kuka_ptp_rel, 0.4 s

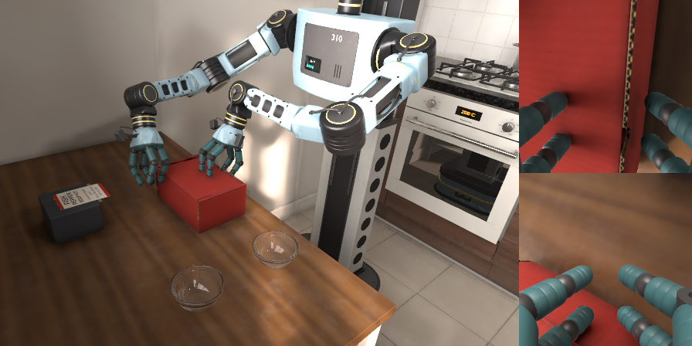R joints 51 23 -46 63 71 -72 91, 615 -113 86, 18 50 -85, 38 -83 -41, 18, tips 18 -17 131, 19 17 131, -19 17 131, -19 -18 131. L joints 62 8 -87 97 38 -92 89, 449 -52 89, 42 2 -91, -91 -4 -42, 57, tips 19 37 131, 19 -37 131, -19 -37 131, -19 37 131. Torso joints 660. Base. Camera 949 720 588, -57 -67 -48, -78 62 6

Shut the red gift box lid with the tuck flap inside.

R: PTP_REL {A1 4.22, A2 0.48, A3 0.39, A4 1.26, A5 -0.67, A6 -4.05, A7 1.52}
R: GRIP(30.0)
R: SET_thumb({thumb_x 0.0, thumb_y -5.4, thumb_z 0.0})
R: SET_index({index_x 0.0, index_y 5.8, index_z 0.0})
R: SET_middle({middle_x 0.0, middle_y 5.4, middle_z 0.4})
R: SET_ring({ring_x 0.0, ring_y -5.4, ring_z 0.1})
L: PTP_REL {A1 1.41, A2 3.25, A3 3.33, A4 7.33, A5 2.16, A6 -5.00, A7 1.96}
L: GRIP(37.4)
L: SET_thumb({thumb_x 0.0, thumb_y -11.8, thumb_z 0.0})
L: SET_index({index_x 0.0, index_y 10.2, index_z 0.0})
L: SET_middle({middle_x 0.0, middle_y 9.8, middle_z 0.1})
L: SET_ring({ring_x 0.0, ring_y -11.6, ring_z 0.0})
